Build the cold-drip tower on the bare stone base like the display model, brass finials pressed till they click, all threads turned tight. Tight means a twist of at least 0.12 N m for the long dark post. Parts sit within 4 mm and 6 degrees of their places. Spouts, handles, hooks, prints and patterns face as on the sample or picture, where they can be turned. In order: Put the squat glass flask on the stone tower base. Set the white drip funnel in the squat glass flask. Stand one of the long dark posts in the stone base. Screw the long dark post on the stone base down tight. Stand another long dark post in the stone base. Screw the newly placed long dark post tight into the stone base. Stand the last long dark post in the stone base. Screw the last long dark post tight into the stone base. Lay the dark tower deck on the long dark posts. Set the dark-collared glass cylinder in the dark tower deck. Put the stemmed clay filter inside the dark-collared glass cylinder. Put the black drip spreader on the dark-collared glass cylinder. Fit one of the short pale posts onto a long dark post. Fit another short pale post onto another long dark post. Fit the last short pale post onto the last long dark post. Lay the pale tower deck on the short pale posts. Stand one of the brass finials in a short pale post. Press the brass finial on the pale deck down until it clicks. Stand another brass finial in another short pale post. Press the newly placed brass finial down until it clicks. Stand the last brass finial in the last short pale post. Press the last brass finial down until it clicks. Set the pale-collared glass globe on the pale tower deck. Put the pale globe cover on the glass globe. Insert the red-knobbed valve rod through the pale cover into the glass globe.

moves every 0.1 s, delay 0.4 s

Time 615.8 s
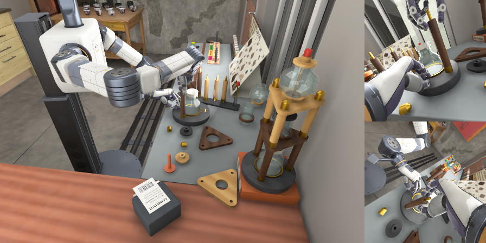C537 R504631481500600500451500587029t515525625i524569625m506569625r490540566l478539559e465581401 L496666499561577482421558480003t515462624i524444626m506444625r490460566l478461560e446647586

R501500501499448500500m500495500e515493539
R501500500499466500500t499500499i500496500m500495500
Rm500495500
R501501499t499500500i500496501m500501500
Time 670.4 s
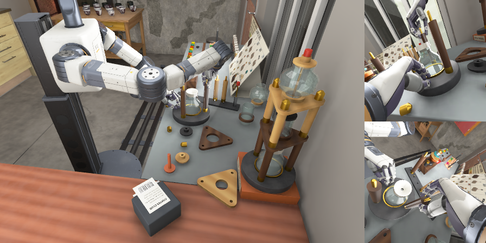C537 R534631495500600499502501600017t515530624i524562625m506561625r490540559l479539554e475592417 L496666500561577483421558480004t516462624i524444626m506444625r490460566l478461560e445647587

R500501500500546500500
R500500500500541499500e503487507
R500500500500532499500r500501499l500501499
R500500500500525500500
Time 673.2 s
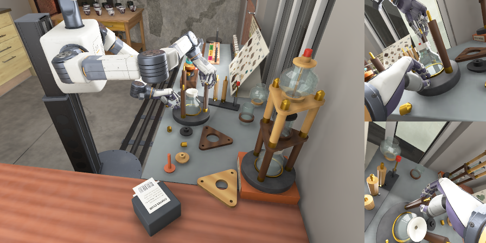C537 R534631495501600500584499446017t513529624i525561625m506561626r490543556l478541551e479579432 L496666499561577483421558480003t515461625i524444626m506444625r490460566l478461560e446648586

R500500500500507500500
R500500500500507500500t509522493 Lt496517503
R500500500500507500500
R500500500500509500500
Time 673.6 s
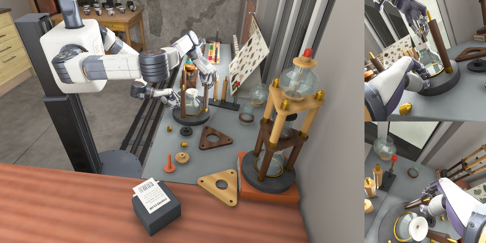C537 R534631495500600500580500440017t513529624i525560625m506561626r490543556l478541551e480580434 L496666499561577483421558480003t515462624i524444626m506444625r490460566l478461560e446648586

R500500500500498500500
Rt511521493
hold
hold
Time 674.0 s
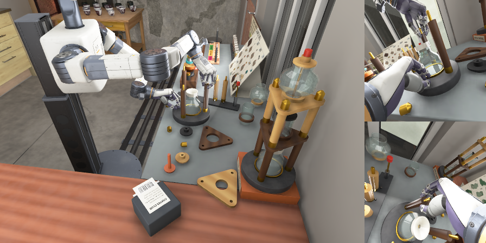C537 R534631495501600500573500432016t512530624i525560625m506561626r490543556l478541551e480580436 L496666499561577483421558480003t515462624i524444626m506444625r490460566l478461560e446648586

hold
Rt506512497i498494498m500492497
Rt501501500i500499500m500499500
Rt500498500i500502500m500502500
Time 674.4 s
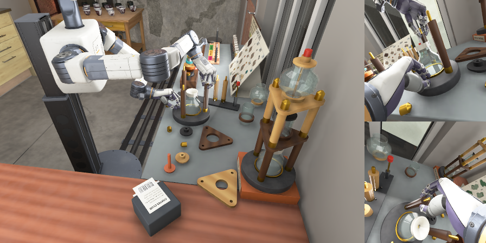C537 R534631495501600500577499436016t513529624i525560625m506561626r490543556l478541551e480580435 L496666499561577483421558480003t515462624i524444626m506444625r490460566l478461560e446648586

Rt500496500i500504500m500504500
R501501500t501492499i500511499m500510499r500499502l500499501
Rt501493500i500511499m500510499r500498503l500499503 Lt497517503
Rt501497501i499507500m500506500r500497504
Rt501500501i499501501m500501500r500499506l501499506
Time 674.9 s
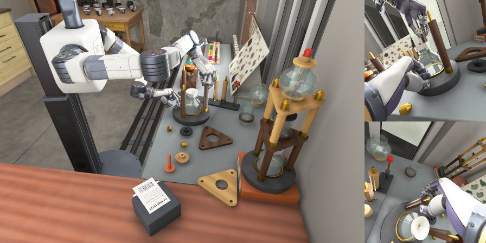C537 R534631495501600500576500435023t513526624i525564626m506565626r490543556l478541551e480580435 L496666499561577483421558480003t515462624i524444626m506444625r490460566l478461560e446648586

R500497500r500499505l501500504
R500491500i499499500r500500504
R501481500l500500502
R501472500r500500502
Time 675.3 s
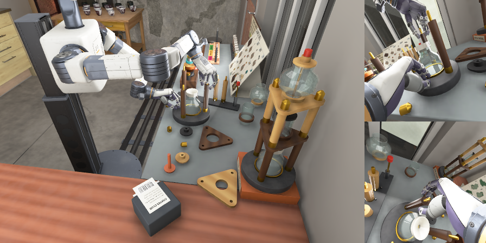C537 R534631495500600500576500435037t514521625i524573625m506573625r490540561l478540555e480580435 L496666500561577483421558480003t515462624i524444626m506444625r490460566l478461560e446648586

R501464500500496500500e496480497
R500461502500487500500e494478491
R498461506500478500500t501498500i500502500m500502500l501499501e493480487
R493464512500471501500e493484486 Lt496517503
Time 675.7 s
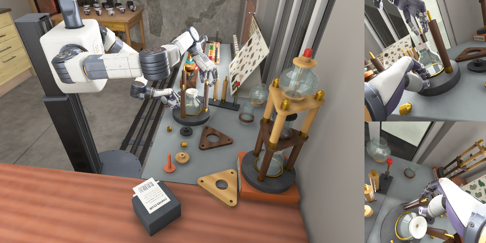C537 R534622495501600500576500435035t514522625i524572625m506572625r490540565l478540559e480577435 L496666500561577483421558480003t515462624i524444626m506444625r490460566l478461560e446648586

R489469521500467501500e494487489
R484475531500465500500
R480484538500466500500
R477493542501465500500
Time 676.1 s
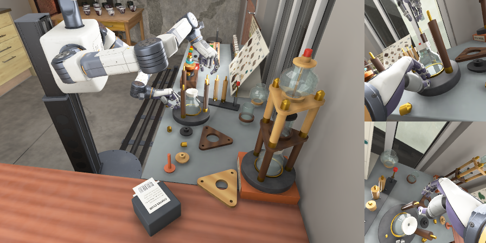C537 R532609497500600500590500457038t515520625i524573625m506573625r490540566l479539560e477569431 L496666499561577483421558480003t515462624i524444626m506444625r490460566l478461560e446648587

R476501544501465501500
R476508544500466500500e504507510
R476513545500466500500
R477517543500465500500
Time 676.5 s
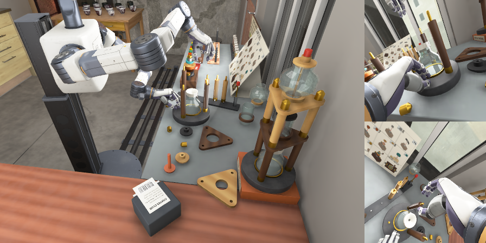C537 R525601511500600500600500505039t515520625i524574625m506574625r490540566l479539560e477567431 L496666500561577483421558480003t515462624i524444626m506444625r490460566l478461560e446648586

R479520540501466501500
R481524536501466501500
R483527531501466501500
R488529523501466500500e504524508
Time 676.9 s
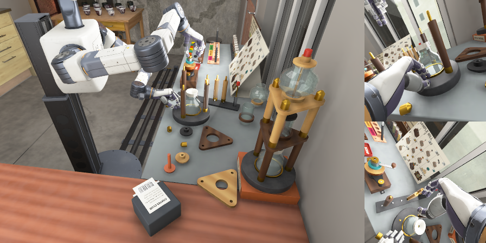C537 R514606531500600499583500556039t515520625i524574625m506574625r490540566l479539560e479572436 L496666500561577483421558480003t515462624i524444626m506444625r490460566l478461560e446648586

R493527514500472500500e503523506
R497521506500484500500e501515501
R500513501500494500500e500508499
Re500503499
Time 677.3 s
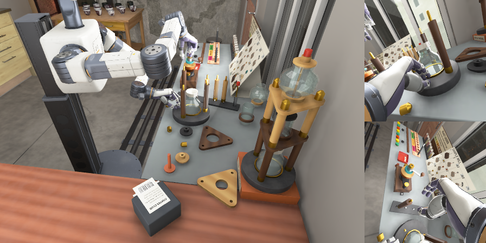C537 R508615542499600500553500585039t515520625i524574625m506574625r490540566l479539560e481581441 L496666500561577483421558480003t515462624i524444626m506444625r490460566l478461560e446648586

R501501500 L500505500
Lt497518503
Lt497518502
hold
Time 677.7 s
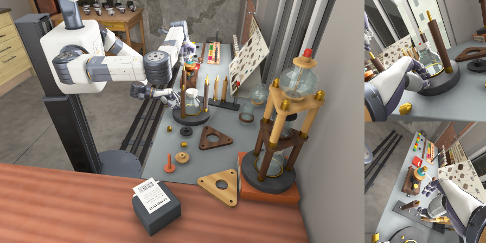C537 R507621544500600500540501592039t515520625i524574625m506574625r490540566l479539560e481585441 L496666499561577483421558480003t515462624i524444626m506444625r490460566l478461560e446648586

hold
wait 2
Lt497517503
hold
hold
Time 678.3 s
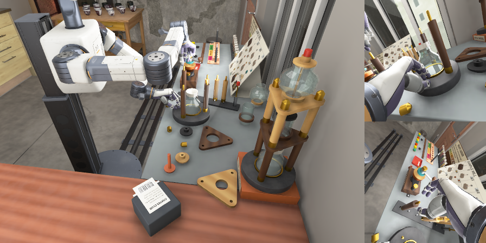C537 R507621544500600500540501591039t515520625i524574625m506574625r490540566l479539560e482585442 L496666499561577483421558480004t515462624i524444626m506444625r490460566l478461560e446648586

R500504500
R500510500
R500518500501499500500 Lt497516503
R501522500
R501524499
R500522500t500506500i500495500m500495500
R500517500
R500513500t500506500i500495500m500495500
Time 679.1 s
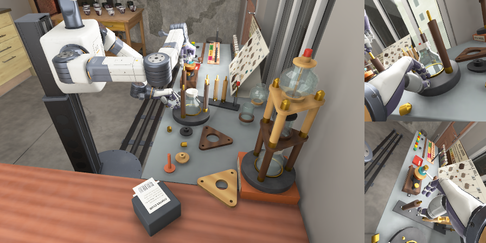C537 R507626544500600500540500592039t515520625i524574625m506574625r490540566l479539560e482589441 L496666499561577483421558480004t515462624i524444626m506444625r490460566l478461560e446648586

R501507500t500505500i500495500m500495500 Lt497516503
Rt500505500i500495500m500495500
Rt500505500i500495500m500495500
Rt500505500i500495500m500495500
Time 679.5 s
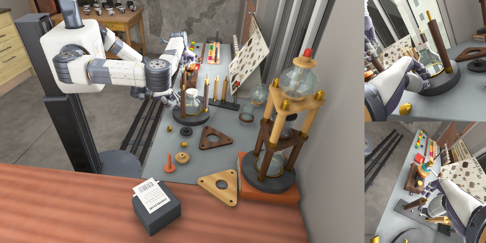C537 R507634544500600500540500592029t515525625i524569625m506569625r490540566l479539560e481593440 L496666499561577483421558480004t515462624i524444626m506444625r490460566l478461560e446648586

Rt499500500i500499500m500495500 Lt497515503
Rt500506498i500498499m500498499
Rt501511497i499496499m500497498r500500497l500501498 L499506501
Rt501512497i499496499l501500497
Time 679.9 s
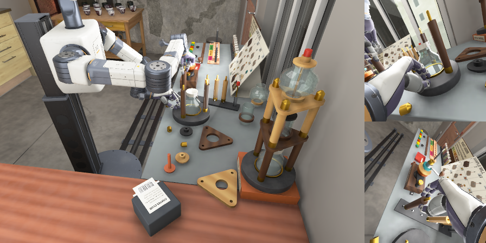C537 R507635544500600500540500592021t515529625i524565626m506564626r490540566l479539560e481594440 L496666499561577483421558480004t515462624i524444626m506444625r490460566l478461560e446648586

Rr500500497l501500497
R501497500i499494498m500495498r500500497l501500497
R501490500r500500497 L500505500
R501481499500496500500r500500497l500500498
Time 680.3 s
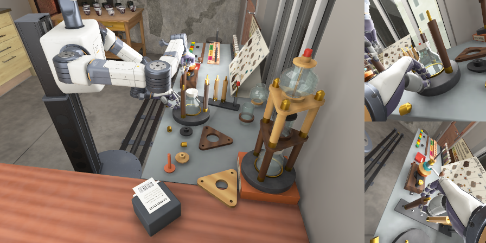C537 R507635544500600500540500592019t515530625i524564626m506564625r490540565l479539558e481594440 L496666499561577483421558480003t515461624i524444626m506444625r490460566l478461560e446648586

R501475499500489500500t501511497r500500497l500500498
R501473494500480500500t501512497l500500498 L500506501
R501473487500472500500t501514496i499493498m500494498r500501497l500501498
R502477476500467500500e499497492
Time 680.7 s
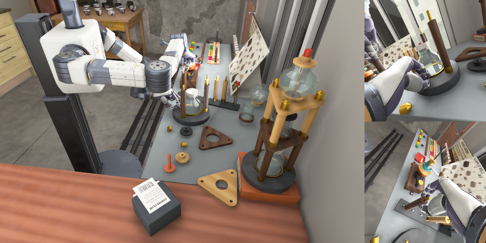C537 R507632544500600500538500592019t515530625i523563625m506563625r490540561l479539555e481592441 L496666499561578483421558480003t515461624i524444626m506444625r490460566l478461560e446648586

R502484468500465500500l500501499
R503490463500465500500r499501499l500501499
R503497460500465500500
R503501460500465500500
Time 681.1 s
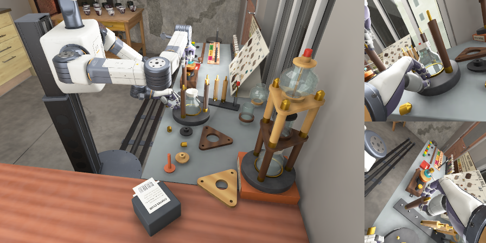C537 R507622540500600500510500599018t515530625i524564625m506564625r490540558l479540552e481590439 L496666500561577483421558480003t516461624i524444626m506444625r490460566l478461560e445648586

R502506462499465500500m500493497r500502499l500501499
R502509469499466501500
R502511478499468501500
R501512488499475500500e502500513
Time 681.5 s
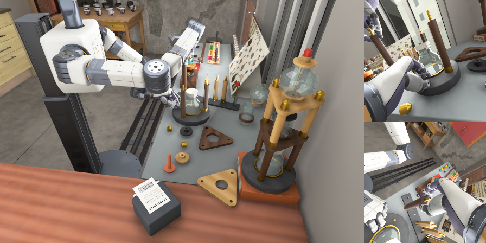C537 R507619525500600501463499593018t515530625i524564625m506564625r490541557l478541551e481593436 L496666500561577483421558480003t516461624i524444626m506444625r490460566l478461560e445648587

R501513495e501501507
R501510499e500503502
Re500501500
hold
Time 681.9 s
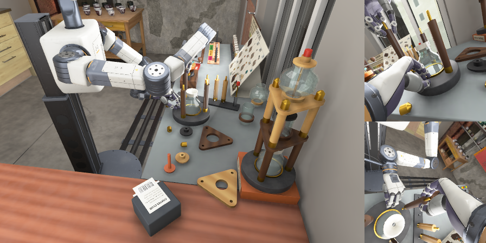C537 R508623514499600501424499565018t515530625i524563625m507563625r490543556l478542551e481595440 L496666500561577483421558480003t516461624i524444626m506444625r490460566l478461560e445648587

hold
hold
R500500500
R499501500
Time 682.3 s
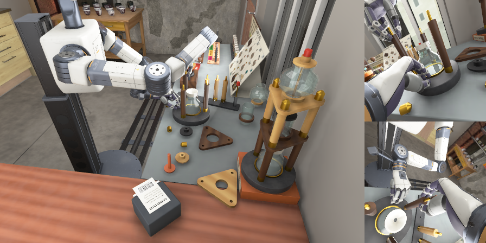C537 R508625513500600500422500562018t516530625i524563625m507564625r490543556l478542551e481595440 L496666499561577483421558480003t515461624i524444626m506444625r490460566l478461560e445648586

R500503500
R500505500
R501506501
R501506500 Lt496516503
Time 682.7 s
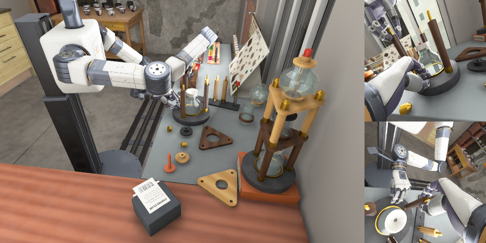C537 R507625513500600500422500562018t516530625i524563625m507564625r490543556l478542551e481595440 L496666500561577483421558480003t516461624i524444626m506444625r490460566l478461560e445648586

R501506499501499501500
R502506497502499501500
R502504498
R501503499
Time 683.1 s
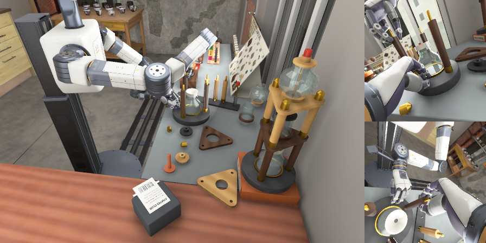C537 R507628514500600500422500562018t516530625i524563625m507564625r490543556l478542551e481596440 L496666500561577483421558480003t516461624i524444626m506444625r490460566l478461560e445648587

hold
hold
R501502500499521500500
R501501500498541500500t502517495i499493498m499492497
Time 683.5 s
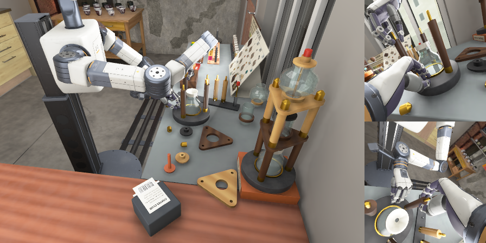C537 R508629513499600502421498562018t515530625i524563625m507563625r490543556l478542551e481598439 L496666499561577483421558480003t515461624i524444626m506444625r490460566l478461560e445648586

R500500499499553500500t501518494m499492497e488503453
R500500500499554500500m499491497
R500500500500554500500
R501500501501554500500e488488467
R501500501501552499500
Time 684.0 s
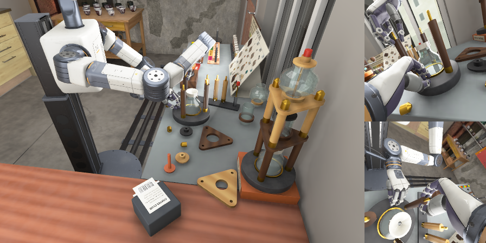C537 R508629513500600500447500585018t516530625i524563625m506563625r490543556l478542551e478599428 L496666499561577483421558480003t515461624i524444626m506444625r490460566l478461560e445648587

R500500501500551500500e496493490
R501500501500552500500e501502503
R501500501500553500500
R501500501500553500500
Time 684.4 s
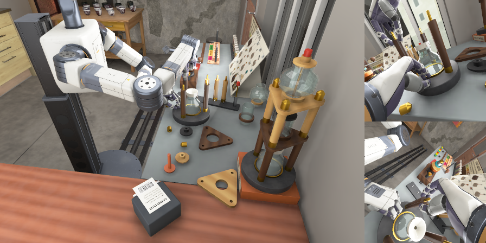C537 R508629513500600500519500598017t516531624i524563625m505563625r490543556l478542551e474595415 L496666499561577483421558480002t515461624i524444626m506444625r490460566l478461560e445648587

R502500501500554500500
R502500501500554500500e514486537 Lt496517503
R502501501500554500500t501514496i499494498m500493497e514484543 Le499502500
R502501501499554501500t500505499i500498500m500497499e512476546 Le500503500
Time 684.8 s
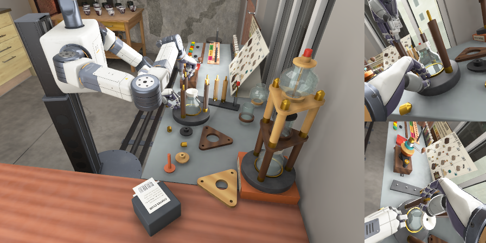C537 R507629513500600500579500562017t516531624i524563625m505563625r490543556l478542551e475595418 L496666499561577483421558480003t515461624i524444626m506444625r490460566l478461560e445648587

R502501500499551501500t500499500i500501500m500501500e508466546
R502500499499535501500t500497500i500503500m500503500e503468530
R501500498499514500500t501496500i500505500m500505500
R500501498499485501500t501496500i500505500m500505500r500499502l500499501 L500506500
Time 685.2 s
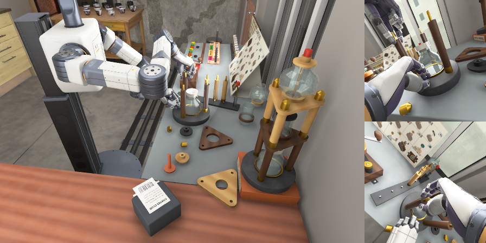C537 R508629514500600501600500493017t515530624i524562625m505563625r490543556l478542551e480589434 L496666499561577483421558480002t515461624i524444626m506444625r490460566l478461560e445648586

R501501499500462501500t500497500r500498506l501498505 Lt496518503
R501501499500449501500i500502500m501501500r500499505l500498504e491502455 Lt496518503
R500500499500447500500r500499503l501498506
R500500500500445500500r500498504
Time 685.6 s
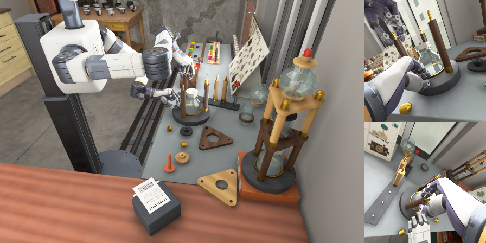C537 R508629513500600500590500457026t516526625i524566625m505567625r490543556l478542551e481581440 L496666500561577482421558480003t516461624i524444626m506444625r490460566l478461560e446648586

R500501500501445500500l501500504e485508459
R501501499501447500500r500499503l500500502
R501500499501449500500
R502500500501451501500r500501501 L500505501
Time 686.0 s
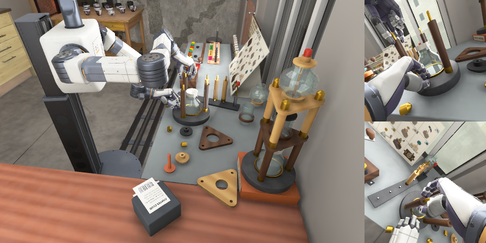C537 R508629513500600499598501522030t515524625i524569625m506569625r490541561l478539556e477583422 L496666499561577483421558480003t515461624i524444626m506444625r490460566l478461560e445647586

R502500501501452501500r500501501
R502501500501452500500 Lt497519503
R501500500501451500500
R501500500500449500500
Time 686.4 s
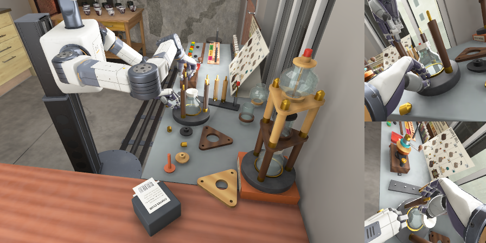C537 R507629513500600499558501581030t515524625i524569625m506569625r490539565l478539559e473586413 L496666499561577483421558480003t515461624i524444626m506444625r490460566l478461560e446648586

R501501501500446500500
R501501501500446500500e513504542
R501501500501446500500e514494548
R501500500500446500500t500506500i500495500m500495500
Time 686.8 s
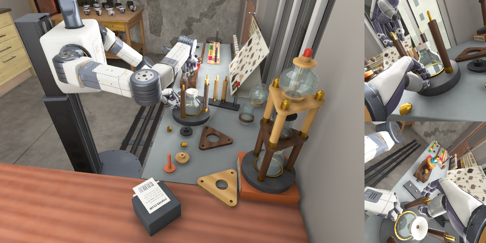C537 R508629513500600499486500599030t515524625i524569625m506569625r490540566l478539559e476593419 L496666500561577483421558480003t515462624i524444626m506444625r490460566l478461560e446648587

R501500500500446500500e508487553
R500500501499453500500t500506500i500495500m500495500e505483547
R501500500499473499500t500502500i500495500m500495500
R501500500499490499500t499500500i500495500m500495500
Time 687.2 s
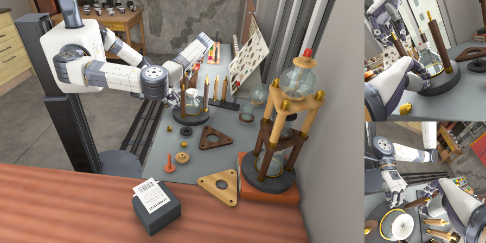C537 R508629513500600501429499570030t515524625i524569625m506569625r490540566l478539559e481593437 L496666500561577483421558480003t515462624i524444626m506444625r490460566l478461560e446648587

R501501499i500499500m500497500 Lt496518502
Rt500509498i499497499m500498499
R502501499500502500500t501516496i499495498m500495497r500500497l501501498
R501501499500517500500t501521494i498491497m499492496e500500481 Lt496518503
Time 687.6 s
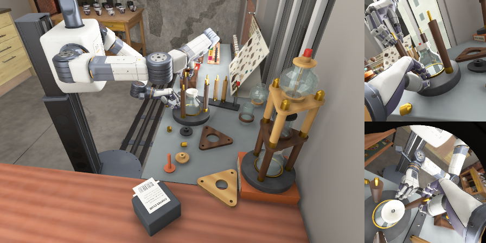C537 R508629513499600500403499525020t516528625i524563626m506563626r490540566l478539559e482589450 L496666500561577483421558480004t516462624i524444626m506444625r490460566l478461560e445647587

R501501499500537499500t501519494m499491496r500500497l501501497
R501501499500551499500i498490497r500500497e494502447 Lt495517503
R501501500500555500500m500491496l500500498
R501501500500556500500i499490497r500500497l500500498e487496447
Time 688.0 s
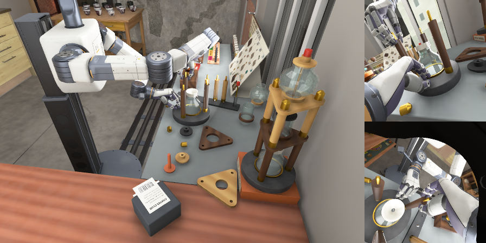C537 R508629513499600500404499527018t516530625i524563626m507563626r490540564l479539558e482589448 L496666500561577483421558480004t516462624i524444626m506444625r490460566l478461560e445647587

R501501500501555500500
R501501499501554500500t502518494r500501497l500501498
R501501500501553500500e485477467
R501501500500549500500r500501498l500501498e487466478
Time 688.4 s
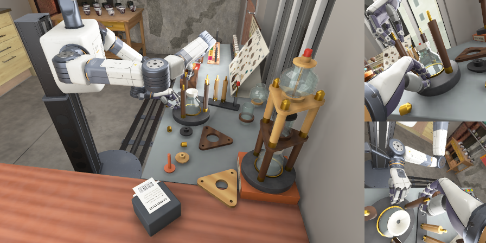C537 R508629513500600499450501587017t515530625i524563626m506563625r490540561l479540555e479589427 L496666499561577483421558480003t515462624i524444626m506444625r490460566l478461560e446648587

R501501500500545500500
R501501500500543500500r499501498l500501498
R501501500500543500500e496468505
R501501500500542500500
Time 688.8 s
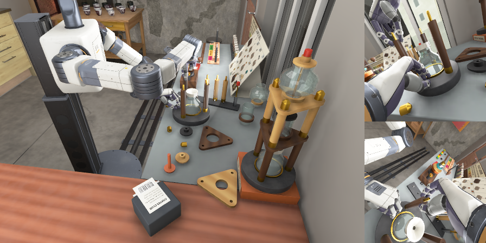C537 R508629513500600500513500599017t516530625i524562625m506563625r490541558l479541553e473580414 L496666499561577483421558480003t515462624i524444626m506444625r490460566l478461560e446648587

R501501500500545500500 Lt496517503
R501501500500549500500e508485530
R501501500500553500500
R501501500500554500500e510486546 Lt496517502
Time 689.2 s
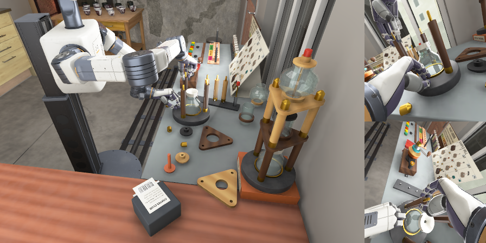C537 R508629513500600500566500575017t516530624i524562625m506563625r490542556l478542551e471568416 L496666499561577483421558480003t515462624i524444626m506444625r490460566l478461560e446648586

R502501500500555500500
R502501499500555500500
R501501499500555500500t501510498i499495499m500496499e507501550
R501501499500555500500t500501500i500501500m500501500
